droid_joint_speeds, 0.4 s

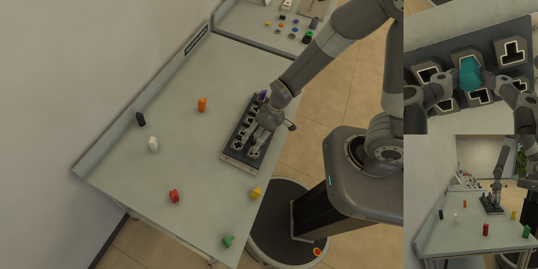R joints 20 24 -9 143 14 17 -104, 343 -153 106, 0 1 -100, 59 80 1, 25, tips 0 -25 175, 30 95 176, 0 23 177, -30 94 176. Torso joints 882. Base. Camera 537 410 927, 7 -52 -85, -98 -19 3

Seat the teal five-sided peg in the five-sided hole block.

[0.03, 0.04, 0.03, -0.01, 0.02, -0.03, -0.01, 0.94, 0.000, 0.000, 0.000, 0.000, 0.000, 0.000, 0.000, 0.000, 0.000, 0.000, 0.000, 0.000, 0.000, 0.000, 0.000, 0.000]
